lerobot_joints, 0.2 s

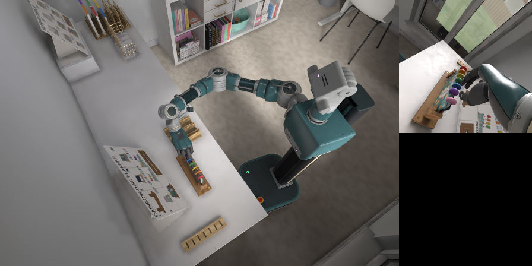R joints 76 45 -68 77 123 -82 -79, 567 -127 949, 6 22 -97, -26 94 20, 13, tips 15 33 124, 24 61 126, 6 60 125, -10 40 66, -21 39 59. Torso joints 628. Base. Camera 633 310 1990, -13 -44 -89, -95 32 -1
{"j1.pos": 76.2, "j2.pos": 45.5, "j3.pos": -68.2, "j4.pos": 76.5, "j5.pos": 123.3, "j6.pos": -81.6, "j7.pos": -78.6, "grip.pos": 13, "thumb_x.pos": 14.8, "thumb_y.pos": 32.5, "thumb_z.pos": 124.4, "index_x.pos": 23.6, "index_y.pos": 60.6, "index_z.pos": 125.8, "middle_x.pos": 6.5, "middle_y.pos": 60.3, "middle_z.pos": 125.1, "ring_x.pos": -10.0, "ring_y.pos": 39.7, "ring_z.pos": 66.3, "little_x.pos": -21.5, "little_y.pos": 39.0, "little_z.pos": 59.4, "t1.pos": 628.2, "forward.pos": 0.0, "left.pos": 0.0, "turn_left.pos": 0.0}

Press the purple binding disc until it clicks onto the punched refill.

{"j1.pos": 76.0, "j2.pos": 45.6, "j3.pos": -68.2, "j4.pos": 76.9, "j5.pos": 123.1, "j6.pos": -81.3, "j7.pos": -78.5, "grip.pos": 14, "thumb_x.pos": 14.9, "thumb_y.pos": 32.5, "thumb_z.pos": 124.4, "index_x.pos": 23.6, "index_y.pos": 60.7, "index_z.pos": 125.8, "middle_x.pos": 6.5, "middle_y.pos": 60.4, "middle_z.pos": 125.1, "ring_x.pos": -10.1, "ring_y.pos": 39.8, "ring_z.pos": 65.9, "little_x.pos": -21.3, "little_y.pos": 38.9, "little_z.pos": 59.4, "t1.pos": 628.2, "forward.pos": 0.0, "left.pos": 0.0, "turn_left.pos": 0.0}
